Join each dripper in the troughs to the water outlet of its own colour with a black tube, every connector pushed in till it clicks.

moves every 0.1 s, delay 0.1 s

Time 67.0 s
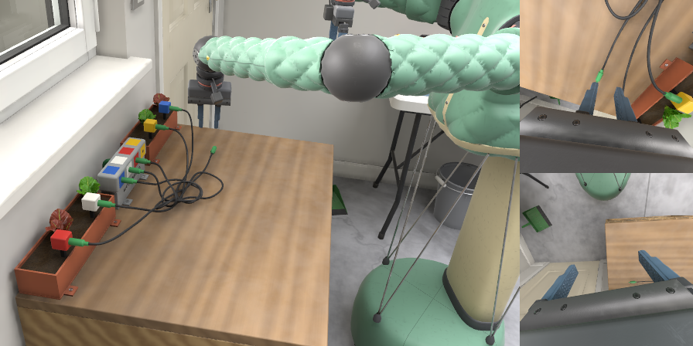C531 R563608599500600500504500400110e553574722 L479658567500599517400500499030e551569457

L506529507501509500500
L503517501
hold
hold
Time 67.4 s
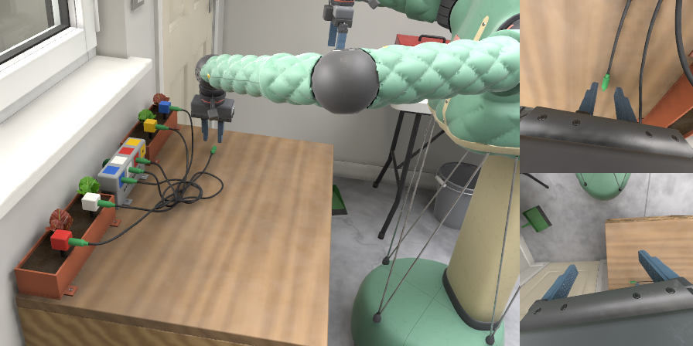C531 R563608599500600500504500400110e553574722 L481669571502598517401500513030e548577460

hold
L501508502
L501517503
L502521503
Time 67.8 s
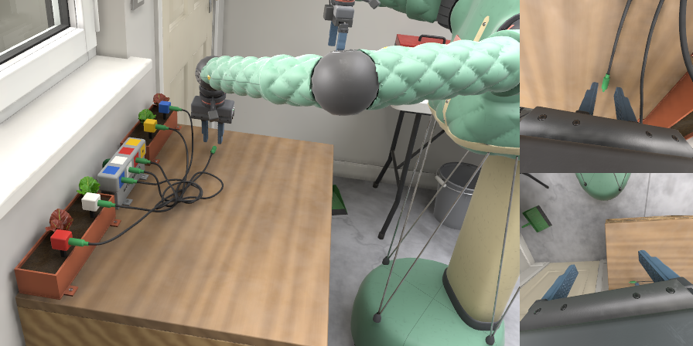C531 R563608599500600500504500400110e553574722 L481672571502598518401500513030e548578461

L501517503500499500500
L502512502e495511510
L502507501500500500470e496507508
L501502500
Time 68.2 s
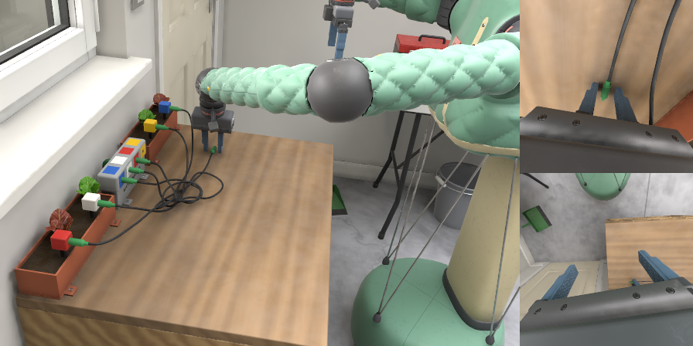C531 R563608599500600500504500400110e553574722 L482679572502598517401500512030e547582463

hold
hold
L501497500
L501485500
L501471499500497500500
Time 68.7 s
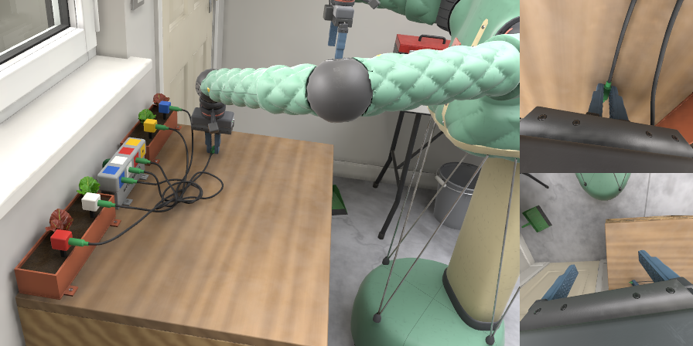C531 R563608599500600500504500400110e553575722 L482679573502598517401500512012e547582463

L499458496500486500500e502481496
L496450491500474500500e505473492
L492451482500467500500e506473491
L488458474500464500500e509479487
